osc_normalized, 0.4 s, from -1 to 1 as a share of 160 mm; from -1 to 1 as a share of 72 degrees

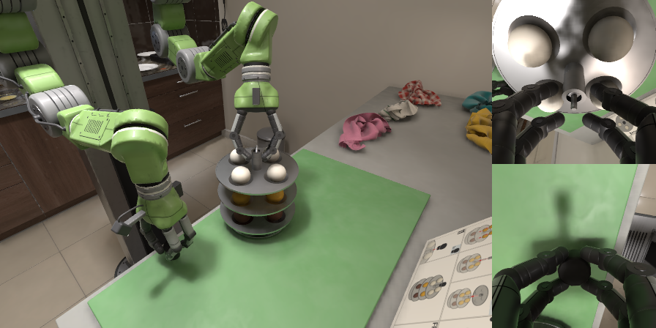R 480 -158 68, 0 0 -100, -98 -18 0, 11, tips 19 -13 146, 18 14 146, -18 14 146, -18 -13 146. L 530 58 212, 24 -29 -93, 76 65 0, 33, tips 19 24 147, 18 -24 147, -18 -18 145, -18 18 145. Base. Camera 852 -306 503, -59 60 -55, 73 68 -3

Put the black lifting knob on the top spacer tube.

[0.014, 0.070, 0.518, 0.000, -0.001, 0.061, 1.00, 0.000, 0.000, 0.000, 0.000, 0.000, 0.000, 0.000, 0.000, 0.000, 0.000, 0.000, 0.000, -0.089, 0.108, 0.099, 0.000, 0.000, 0.000, 0.43, 0.000, 0.000, 0.000, 0.000, 0.000, 0.000, 0.000, -0.009, 0.008, 0.000, 0.014, 0.007, 0.000, 0.000, 0.000]
